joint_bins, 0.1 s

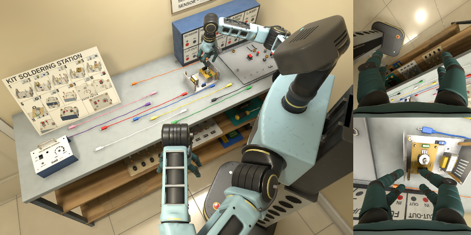R joints 38 63 -31 99 70 -102 -41, 465 -385 96, 1 0 -100, 45 89 0, 31, tips 18 -24 131, 19 23 131, -19 23 131, -19 -23 131. L joints 144 78 -125 143 -69 93 83, 298 244 216, 0 0 -100, 94 35 0, 112, tips 19 66 131, 19 -66 131, -19 -66 131, -19 66 131. Torso joints 665. Base. Camera 137 479 963, 29 -46 -84, -88 -47 -5

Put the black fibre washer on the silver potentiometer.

105 159 135 137 148 151 106 72 128 128 128 128 128 128 128 127 128 128 129 128 128 128 128 128 128 128 128 255 128 128 128 128 128 128 128 128 128 128 128 128 128 128 128 128
